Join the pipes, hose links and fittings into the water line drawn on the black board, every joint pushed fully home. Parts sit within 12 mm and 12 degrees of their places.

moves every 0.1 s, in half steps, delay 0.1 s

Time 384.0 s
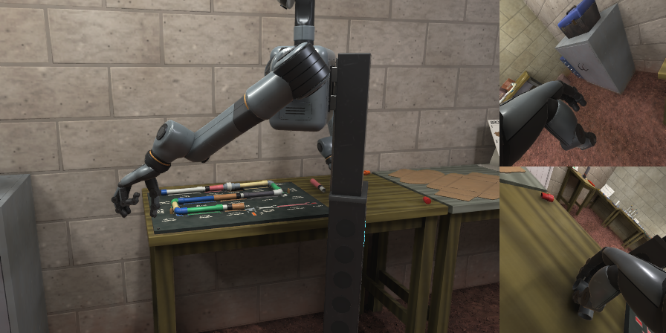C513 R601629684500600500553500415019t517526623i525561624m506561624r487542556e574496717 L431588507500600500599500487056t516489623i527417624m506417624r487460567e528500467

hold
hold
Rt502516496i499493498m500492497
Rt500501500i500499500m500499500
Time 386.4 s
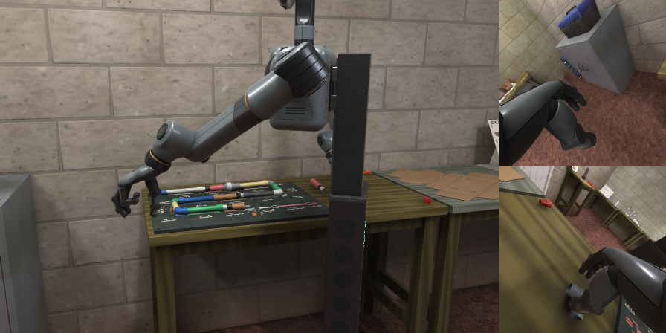C513 R601620684501600500553500415050t517513624i527580624m506580625r487540566e575489716 L431588507500600500599500487056t516489623i527417624m506417624r487460567e528500467

hold
hold
hold
hold
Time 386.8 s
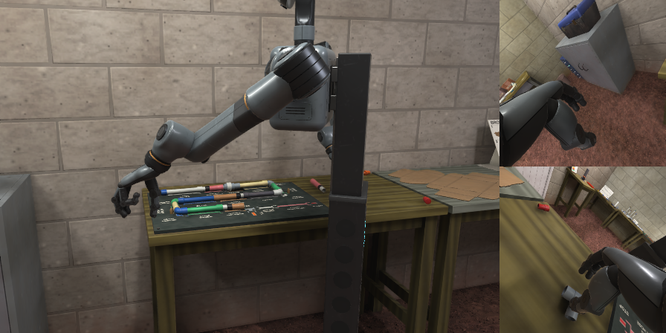C513 R601617683500600500553500415050t517513624i527580624m506580625r487540566e575484715 L431588506500600500599500487056t516489623i527417624m506417624r487460567e528500467

hold
Rt500497500i501504501m500496498
R500500500t500489501i501512502m500479488
Rt500481500i502520500m500467469
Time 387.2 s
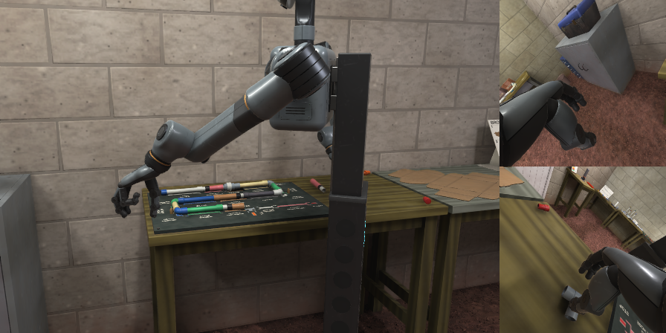C513 R601617683500600500553500415051t517512624i527582625m506577623r487540566e575484715 L431588506500600500599500487056t516489623i527417624m506417624r487460567e528500467

Rt500480498i502519498m500473460
Rt500485497i501513497m500486469
Rm500497482
Rt500496499m500499491
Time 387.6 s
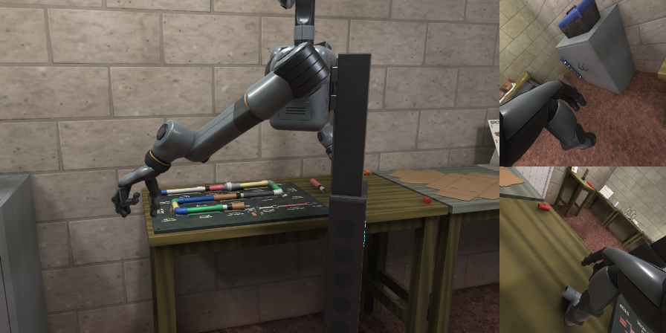C513 R601618684500600500553500415068t517490622i529604624m506544581r487540566e575484715 L431588506500600500599500487056t516489623i527417624m506417624r487460567e528500467

hold
R500498500t500508502i499494502
R500490500500494500500t500515502i499487502
R498482499500484500500t500517501i498484501
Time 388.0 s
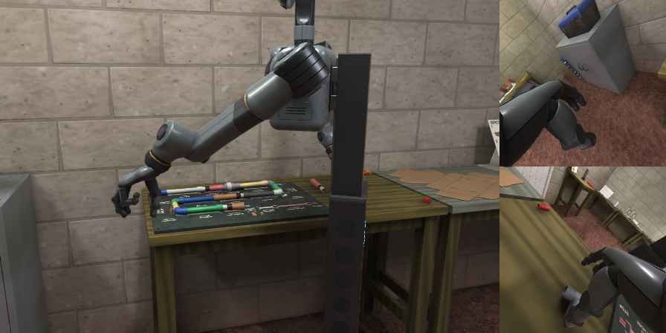C513 R601617683500600500554500416065t517492623i529602624m506544575r487540566e575484715 L431588506500600500599500487056t516489623i527417624m506417624r487460567e528500467

R496486499500476500500t500513500i499488500
R492494497500470500500t500506500i499490500
R494498500500466500500t500505500i500495500
R494500500500464500500t500504500i500496500
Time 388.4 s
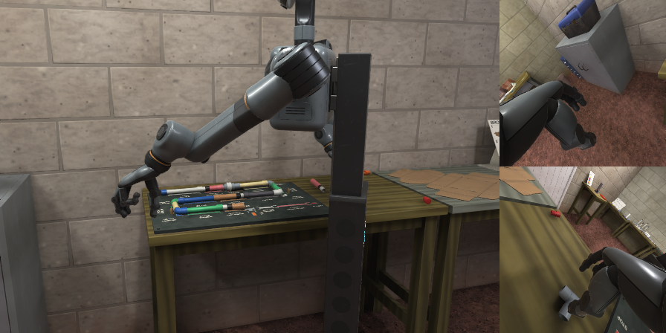C513 R600615683500600500569500428041t517507623i527585625m506544575r487540566e575482714 L431588506500600500599500487056t516489623i527417624m506417624r487460567e528500467

R494502498498464499500t500508500i500498500
R494500498498464499500t500501500
R494500498500462500500t500502500i500496500
R494500498500462500500t500498500i500499500
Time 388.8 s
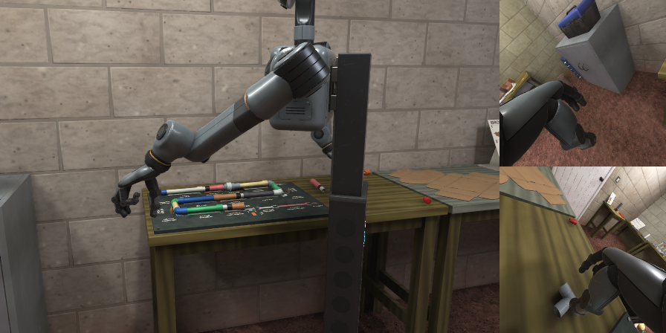C513 R599615682500600499586500450034t517512623i527582625m506544575r487540566e574484715 L431588506500600500599500487056t516489623i527417624m506417624r487460567e528500467

R494500500501464498500i500501500
R492500499501464498500
R492500497500464500500i500501500
R494500498500464500500
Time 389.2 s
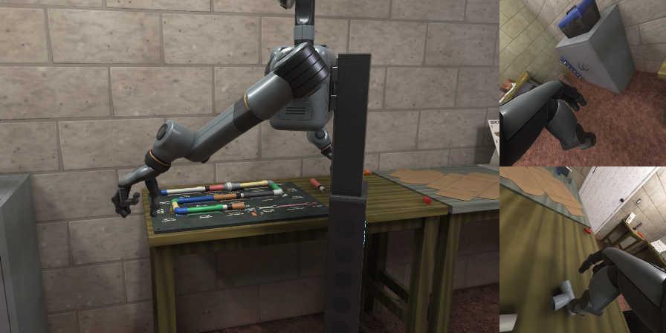C513 R597615682500600500597500476036t517511623i527582625m506544575r487540566e573486716 L431588506500600500599500487056t516489623i527417624m506417624r487460567e528500467

R494500498500464500500
R492500497500464500500
R492500497500464500500
R494500498502466501500
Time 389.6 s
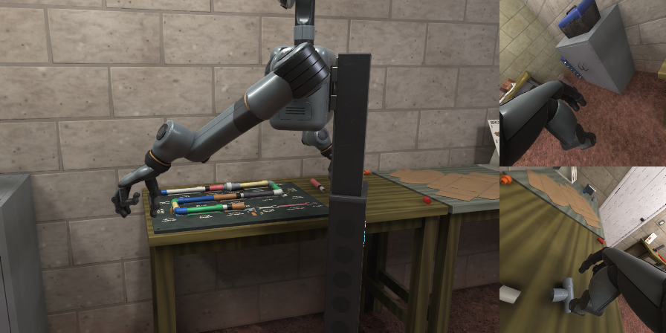C513 R596615681500600499600500503036t517511623i527582625m506544575r487540566e572490717 L431588506500600500599500487056t516489623i527417624m506417624r487460567e528500467

R494500498500466500500
R492502497501468498500
R494508498503476499500
R496514499500484500500
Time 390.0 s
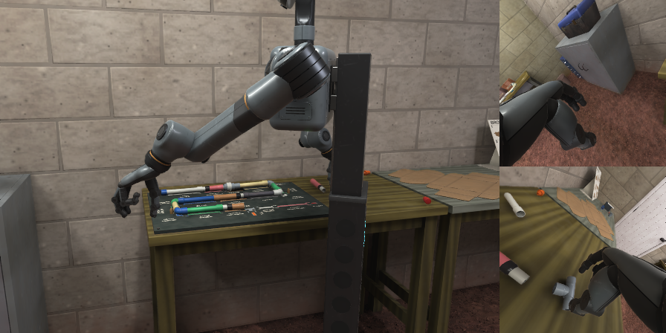C513 R594615681500600500596500528036t517511623i527582625m506544575r487540566e571495718 L431588506500600500599500487056t516489623i527417624m506417624r487460567e528500467

R498514499500492500500
R500508500500496500500
R502504501
hold
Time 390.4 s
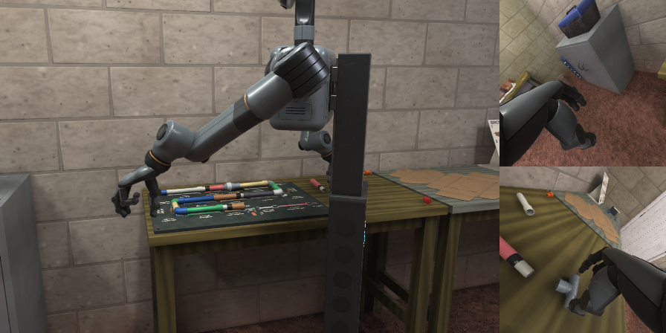C513 R594617681500600500594500534036t517511623i527582625m506544575r487540566e571499718 L431588506500600500599500487056t516489623i527417624m506417624r487460567e528500467

hold
hold
R498502506486500491500t500505500i500495500
R496506511474500484500
R493510514470500483500t500501500i500499500
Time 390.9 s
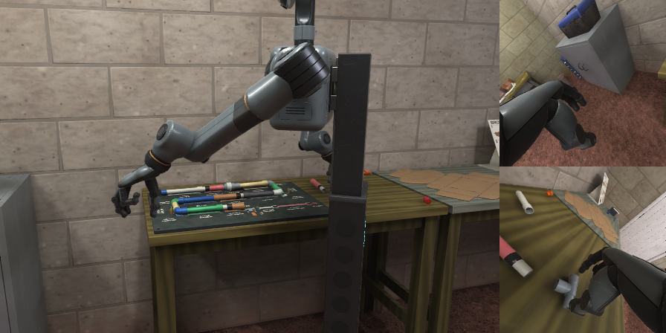C513 R594618681503600496594498534034t517512623i527581625m506544575r487540566e571498718 L431588506500600500599500487056t516489623i527417624m506417624r487460567e528500467

R492510516469500480500t500507499i499493499m500500499r500500499
R492510516469500480500t500501500i500499500m500500501r500500501
R493510514468500482500t500504500i499495499m500500499r500501500
R493510514468500482500t500498500i500502500m500500501r500500501
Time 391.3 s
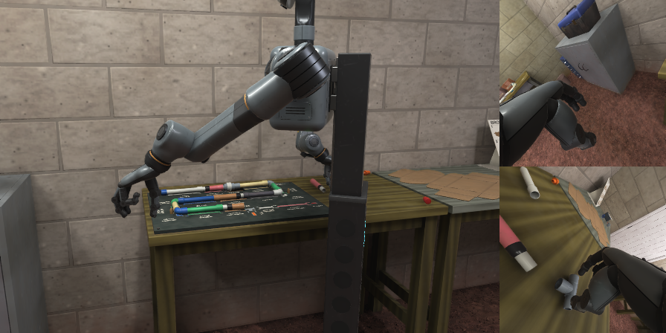C513 R593620684517595474593493535025t517518623i526575625m506544574r487540566e569497718 L431588506500600500599500487056t516489623i527417624m506417624r487460567e528500467

R495510513468500482500t500498500
R493516513470500483500e483528505
R493520513472500484500e477538505
R494522511474500484500
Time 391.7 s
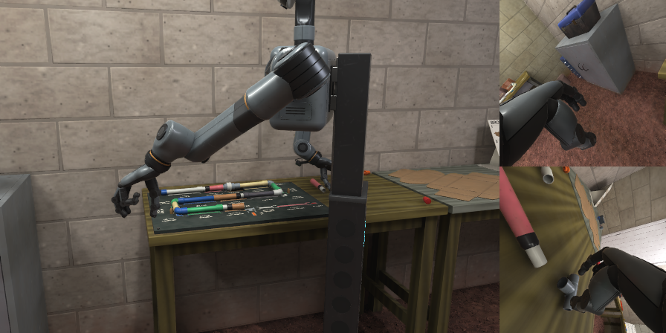C513 R592622686529583453592489537028t517516623i526576625m506544575r487540567e567501719 L431588506500600500599500487056t516489623i527417624m506417624r487460567e528500467

R496522511476500485500
R498512506484500490500
R499504502
R500500500
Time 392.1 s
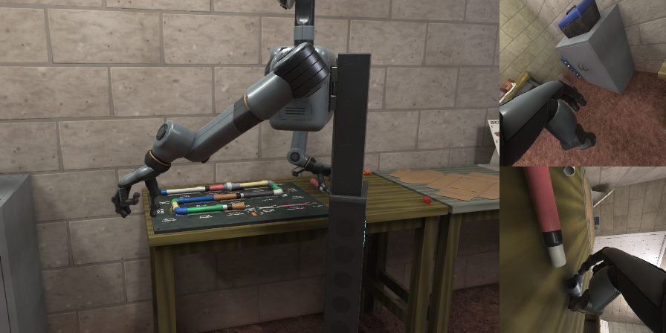C513 R591626688537570439591485539028t517516623i526577625m506544575r487540567e563509720 L431588507500600500599500487056t516489623i527417624m506417624r487460567e528500467

hold
R500500500t500503500i500498500
R500510500t500505500i500496500
R500518500t500505500i500496500
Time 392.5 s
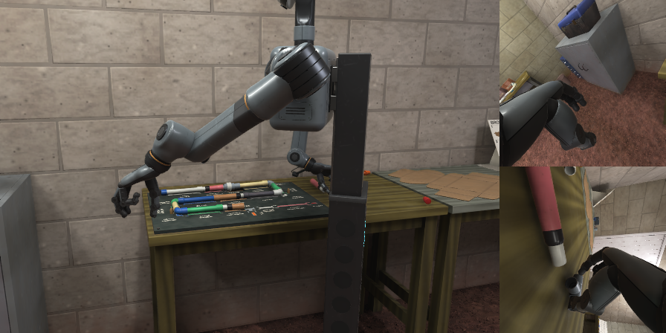C513 R591626688537570439591485539028t517516623i526576625m506544575r487540567e563510720 L431588506500600500599500487056t516489623i527417624m506417624r487460567e528500467

R500514500t500504500i500496500
R500508500t500504500i500496500
Ri500496500
Rt500503500i500496500
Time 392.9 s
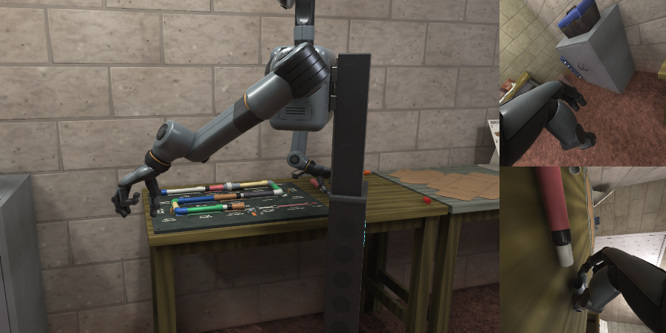C513 R591629688537570439591485539019t517522623i526571625m506544575r487540567e563512719 L431588506500600500599500487056t516489623i527417624m506417624r487460567e528500467

Rt500503500i500496500
Rt500504500i500496500
Rt500504500i500496500
Rt500504500i500496500
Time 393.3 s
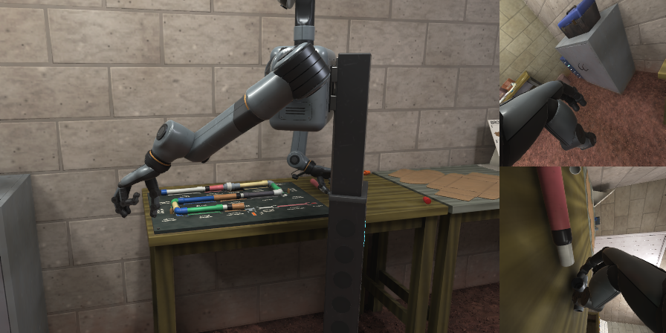C513 R591629688537570440591485539013t517525623i525566625m506544575r487540567e563512719 L431588506500600500599500487056t516489623i527417624m506417624r487460567e528500467

Rt500501500i500499500m500500499
Rt501504499i500495499m500500497r500500498
Rr500500497
Rt501506499i500494498m500500497r500500497
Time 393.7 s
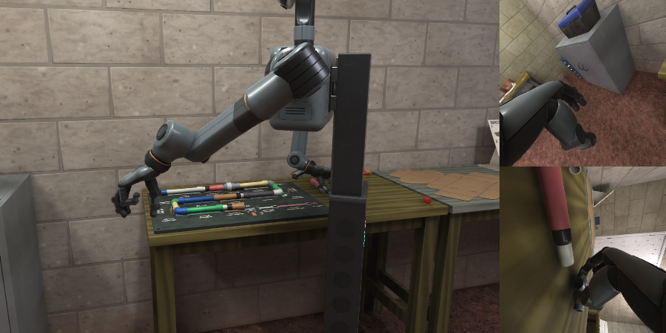C513 R591629688537570440591485539011t517527623i525564625m506544573r487540566e563512719 L431588506500600500599500487056t516489623i527417624m506417624r487460567e528500467

Rm500500497r500500497
Rm500500497r500500497
R500496500m500500497r500500497
R497474497503502503500
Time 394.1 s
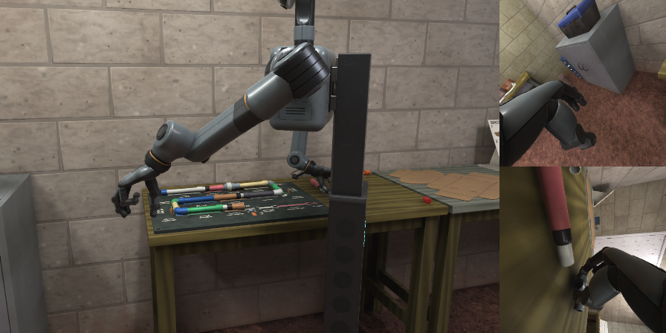C513 R591629688537570440591485539011t517527624i525564625m506544570r487540562e563512719 L431588506500600500599500487056t516489623i527417624m506417624r487460567e528500467

R490450492507504505500
R476442483514510507500m500500498r500501499
R463446474521516512500
R456458468525518513500
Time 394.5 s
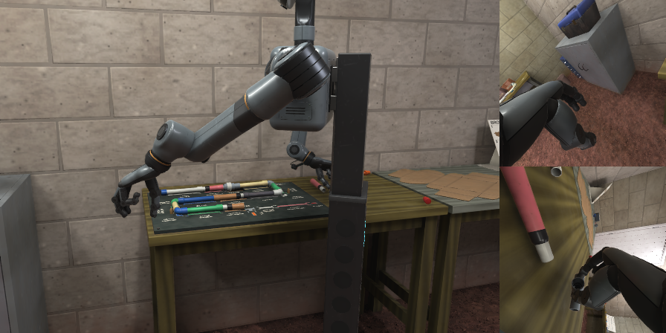C513 R587619685530577444594487533011t517527624i525564625m506544567r487541560e565502720 L431588506500600500599500487056t516489623i527417624m506417624r487460567e528500467

R454474467528518512500
R454484467528518510500
R454492467528520510500
R454496467528520510500
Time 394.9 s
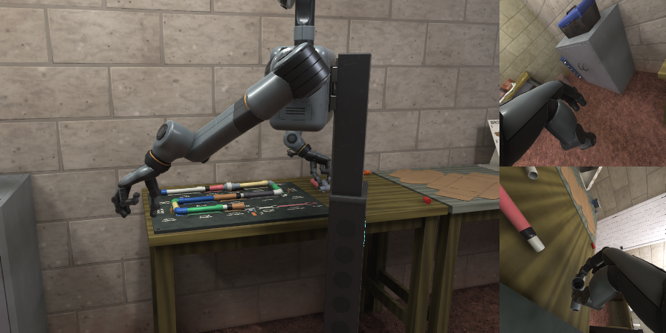C513 R576613678516590459598491517011t517527624i525564625m506544567r487541560e567494719 L431588506500600500599500487056t516489623i527417624m506417624r487460567e528500467

R453498466529518508500
R453498464530518506500
R453500464530518506500
R453500466530518506500
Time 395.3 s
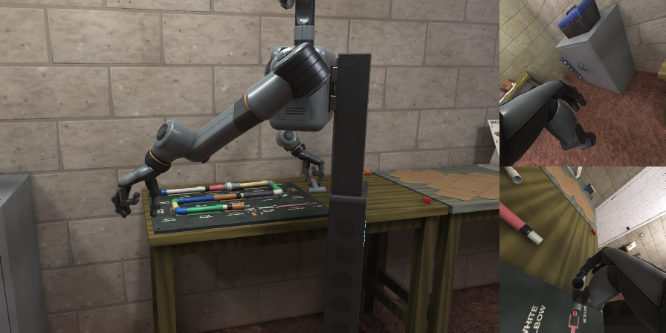C513 R566613671505597478600495501011t517527624i525564625m506544567r487541560e565496719 L431588506500600500599500487056t516489623i527417624m506417624r487460567e528500467

R451500466530520504500
R451500464533520503500
R451500466533518503500
R451500466531518502500e443562495
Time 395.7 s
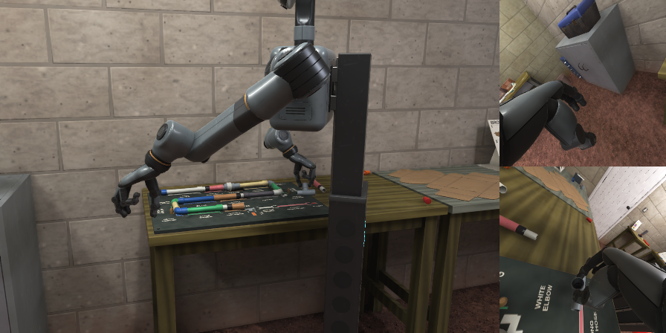C513 R555613664500600501599500486011t517527624i525564625m506544567r487541560e558507720 L431588506500600500599500487056t516489623i527417624m506417624r487460567e528500467

R451500466532520501500
R451500466532520499500
R451500466530520498500
R451502466530518498500
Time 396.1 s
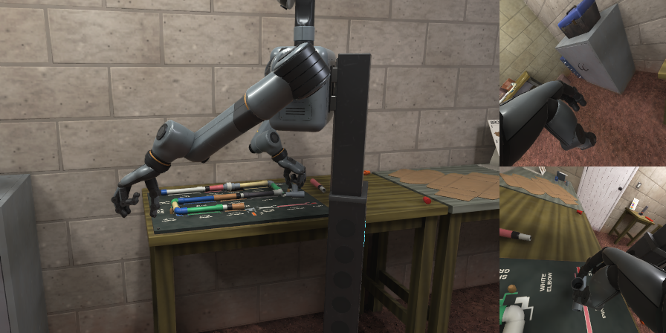C513 R544613657502597525596505472011t517527624i525564625m506544567r487541560e545521718 L431588506500600500599500487056t516489623i527417624m506417624r487460567e528500467

R451502466531518496500
R449502465532518494500
R449502465530518494500
R449502465530520494500
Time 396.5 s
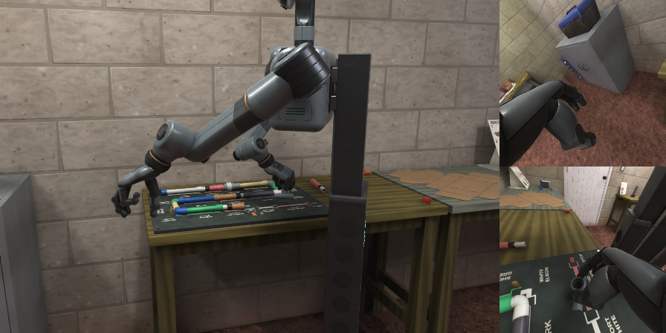C513 R533613650511588546591509461011t517527624i525564625m506544567r487541560e531535710 L431588506500600500599500487056t516489623i527417624m506417624r487460567e528500467

R452502468528518493500
R471502481517510495500
hold
R502500501
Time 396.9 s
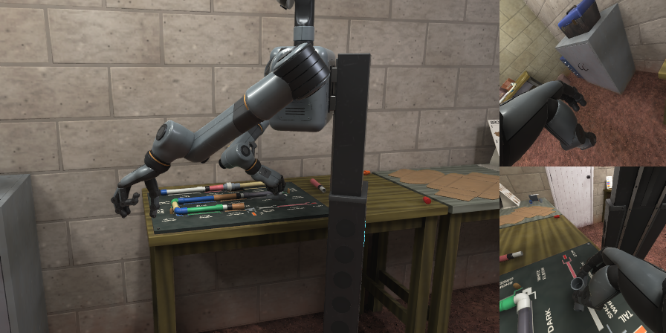C513 R525613645520579558587512453011t517527624i525564625m506544567r487541560e521543700 L431588506500600500599500487056t516489623i527417624m506417624r487460567e528500467

hold
hold
hold
R477502486512508496500
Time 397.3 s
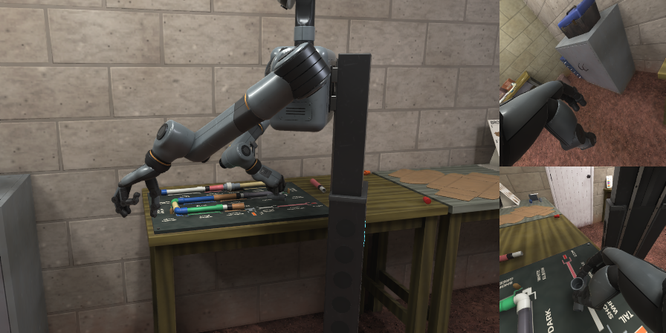C513 R526613645520579558587513453011t517527624i525564625m506544567r487541560e521543700 L431588506500600500599500487056t516489623i527417624m506417624r487460567e528500467

R455504471524516492500e448516450
R448506467527518488500e434508441
R453510471525516490500e439502444
R467518480518512491500e457502455
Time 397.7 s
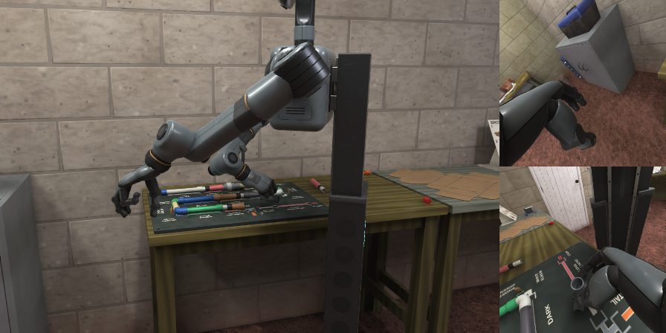C513 R517614639532567567583515446011t517527624i525564625m506544567r487541560e512545691 L431588506500600500599500487056t516489623i527417624m506417624r487460567e528500467

R481524489510508495500e476506466
R491520495504504499500
R497512497502500501500
R493510489
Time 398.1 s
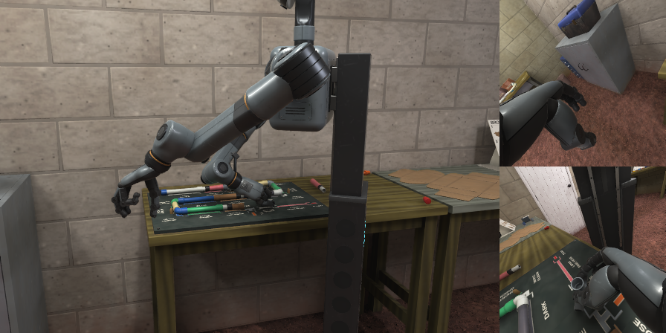C513 R513618637537560570580517443011t517527624i525564625m506544567r487541560e506546684 L431588506500600500599500487056t516489623i527417624m506417624r487460567e528500467

R490512481500500500500
R490510481
R491506484497500501500
R492504487487500508500
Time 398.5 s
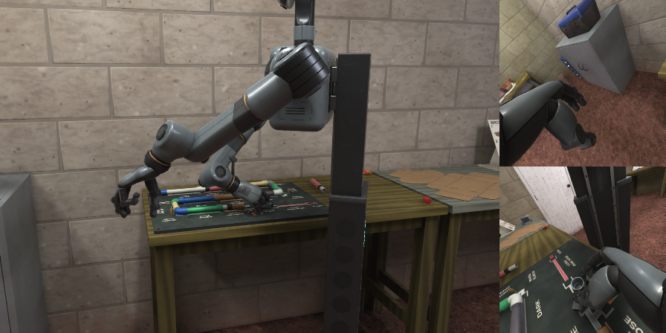C513 R511620633537560570580517443010t517527624i525564625m506544567r487541560e504548679 L431588506500600500599500487056t516489623i527417624m506417624r487460567e528500467

R495504490476500515500
R496502492471500517500
R496502494469500517500
R498504495469500515500
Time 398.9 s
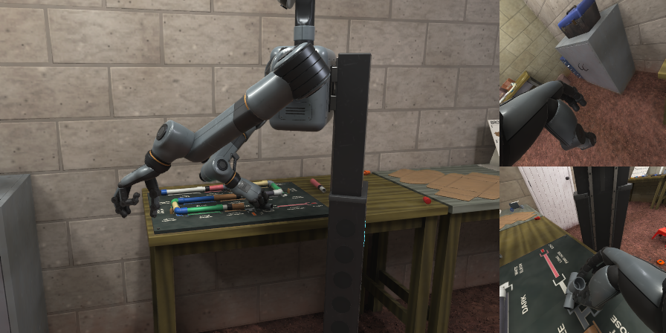C513 R510621630530576558579515440010t517527624i525564624m506544567r487541560e506547683 L431588506500600500599500487056t516489623i527417624m506417624r487460567e528500467

R498506495469500515500
R499506497469500517500
R499506497469500517500
R500506500469500515500
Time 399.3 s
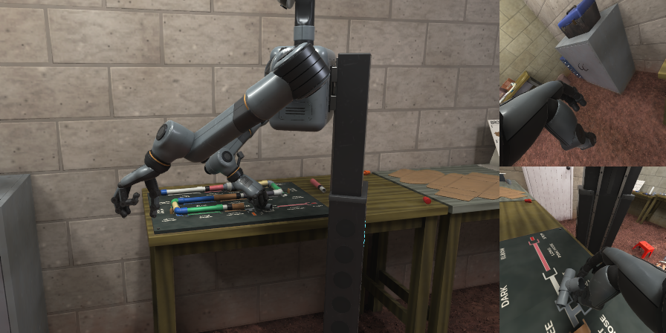C513 R509623628520590539578510438010t517527624i525564624m506544567r487541560e512544692 L431588506500600500599500487056t516489623i527417624m506417624r487460567e528500467

R500508500469502515500
R500508500469502517500
R502508501471500517500
R502506501471500517500
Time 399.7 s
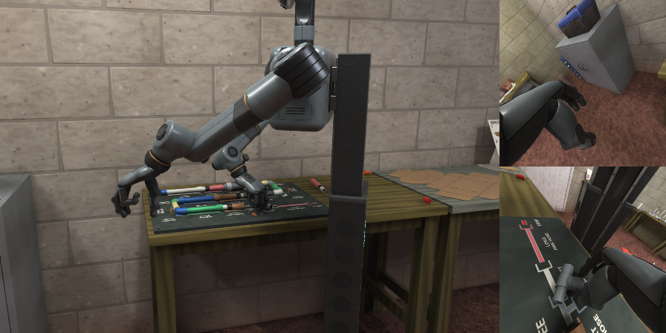C513 R508625628509598516576504436010t517527624i525563624m506544567r487541560e520543700 L431588506500600500599500487056t516489623i527417624m506417624r487460567e528500467

R502504501471500515500
R500502500482500509500
hold
hold
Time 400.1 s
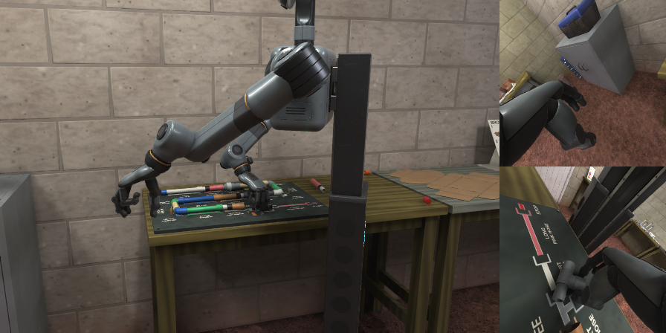C513 R508625627500600500576500435010t517527624i525563624m506544567r487541560e529541705 L431588507500600500599500487056t516489623i527417624m506417624r487460567e528500467

R500500500500500500500
hold
Rt501503500i500498500
Rt501500500i500499500
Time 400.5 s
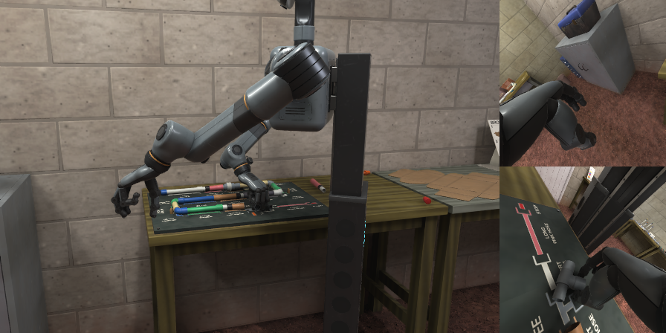C513 R508625627500600500576500435010t517527624i525563624m506544567r487541560e529541705 L431588506500600500599500487056t516489623i527417624m506417624r487460567e528500467

Rt500499500i500501500
Rt500498500i500502500
Rt500498500i500502500
Rt500497500i500503500
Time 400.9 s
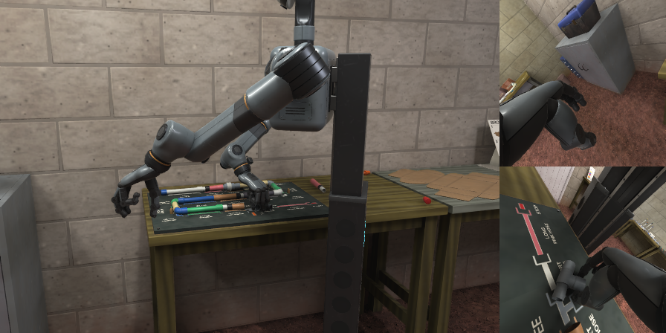C513 R508625627500600500576500435013t517525624i525565625m506544567r487541560e529541705 L431588506500600500599500487056t516489623i527417624m506417624r487460567e528500467

Rt500492500i501508500m500500503r500500503
Rt500489500i501512500m500500505r500499504
Ri501510500m500500506r500499505
Rm500500505
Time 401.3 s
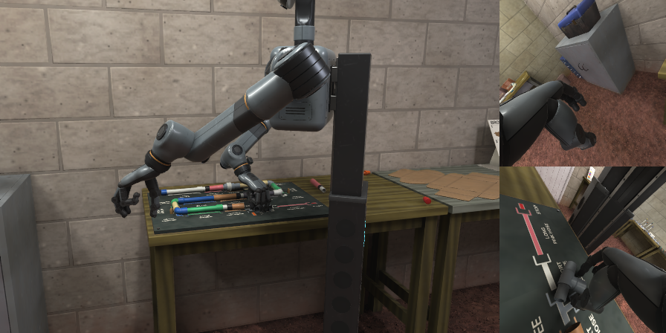C513 R508625627500600500576500435026t517517624i526575625m506544570r487540563e529541705 L431588506500600500599500487056t516489623i527417624m506417624r487460567e528500467

Rr500500502
Ri500501500
Rm500500501r500500501
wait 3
R500484500
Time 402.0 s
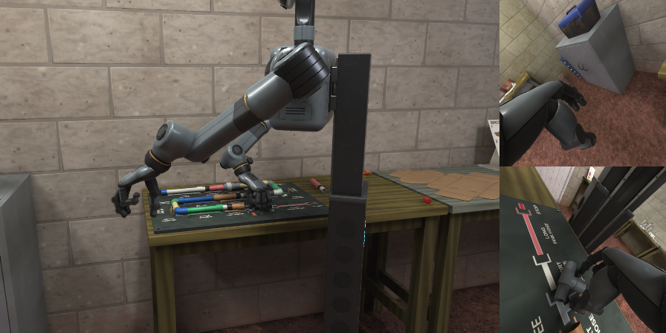C513 R508625627500600500576500435031t517513624i526579625m506544575r487540566e529541705 L431588506500600500599500487056t516489623i527417624m506417624r487460567e528500467

R500456500
R500454500
R500476500
hold
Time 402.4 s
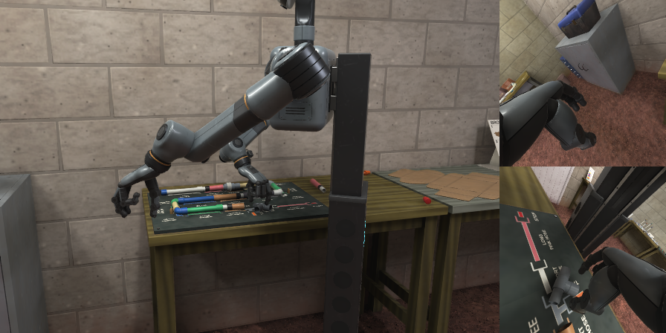C513 R508618627500600500576500435031t517513624i526579625m506544575r487540566e529538707 L431588506500600500599500487056t516489623i527417624m506417624r487460567e528500467

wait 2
Rt500499500i500502501m500500501
Rt500494501i501508502m500501512
Rt500485500i501514501m500511531
Rt500479499i502521499m500539545
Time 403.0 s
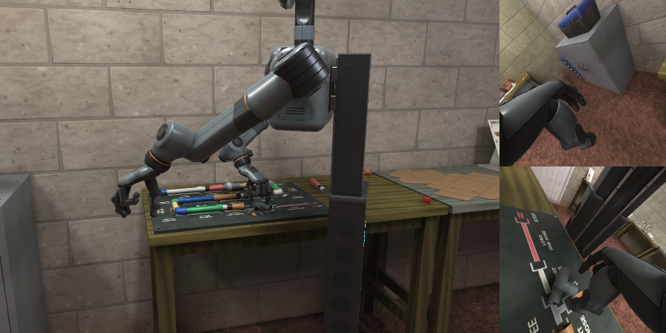C513 R508618627500600500576500435035t517511624i527583626m506543579r487540566e529538707 L431588506500600500599500487056t516489623i527417624m506417624r487460567e528500467

Rt500480498i502519497m500559535
Rm500544516
Rm500525501
Rm500511499
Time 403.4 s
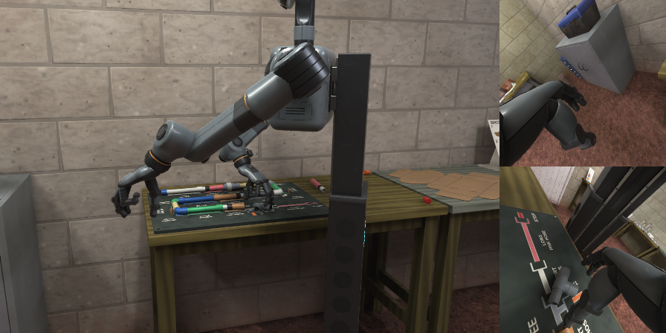C513 R508618627500600500576500435095t516489622i529605624m506596626r487540566e529538707 L431588506500600500599500487056t516489623i527417624m506417624r487460567e528500467

hold
R500494500500496500500t500512502i500495501m500493500
R502482501500490500500t500517502i499490501m500488500
R504478501500480500500t500517501i499487501m500488500
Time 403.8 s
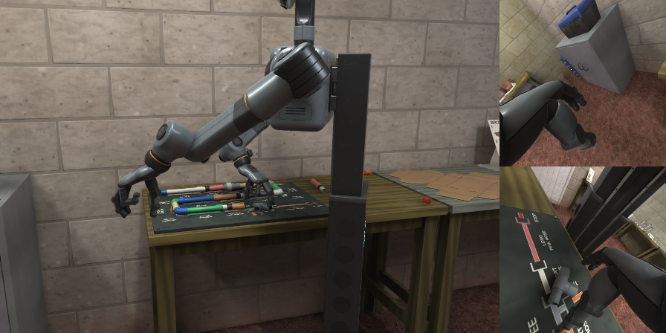C513 R508617627500600500577500436096t517490622i529605624m506604625r487540566e529538707 L431588506500600500599500487056t516489623i527417624m506417624r487460567e528500467

R504486501500472500500t500512500i499487500m500489500
R504496501500468500500t500506500i499488500m500488500
R504500501501466498500t500507500i500498500m500498500
R506500500501464498500t501514499i500496500m500496499r500501498
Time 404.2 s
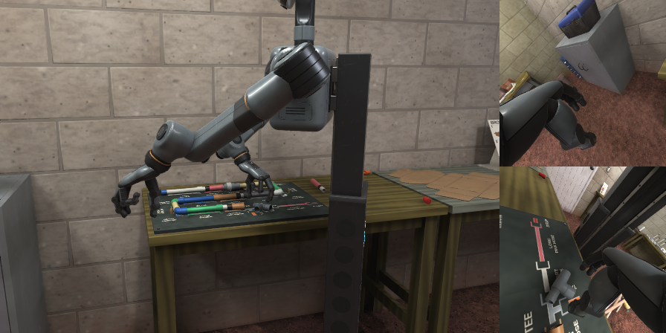C513 R509614627500600500588500452063t517508623i527588625m506588625r487540566e524537706 L431588506500600500599500487056t516489623i527417624m506417624r487460567e528500467

R506500500500464500500t500501500i500497500m500497500r500500501
R504498501500464500500t500504500i500495500m500495500r500500499
R506498502500464500500t500494500i500498500m500498500r500500501
R506500502500464500500t500496500
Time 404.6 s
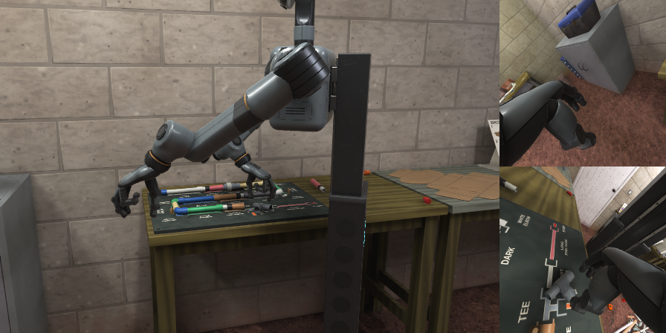C513 R510614627500600500598500479052t517515623i527584625m506583624r487540566e518538702 L431588506500600500599500487056t516489623i527417624m506417624r487460567e528500467

R504500501500464500500
R504500501500466500500
R506500500500464500500
R506498500500464500500
